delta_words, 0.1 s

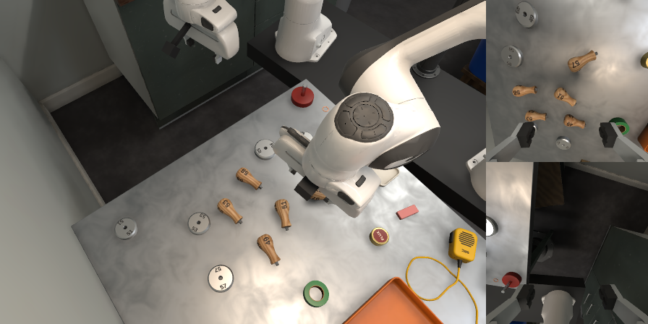R -99 611 643, 0 100 0, -77 0 63, 76. L 136 638 297, -6 99 13, 74 13 -66, 76. Camera 796, 0 88 48, 100 0 0

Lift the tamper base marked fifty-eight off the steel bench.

R right 34 down 23 near 38 ccw 6 L right 4 up 12 near 1 tipaway 8 ccw 3 tipleft 3
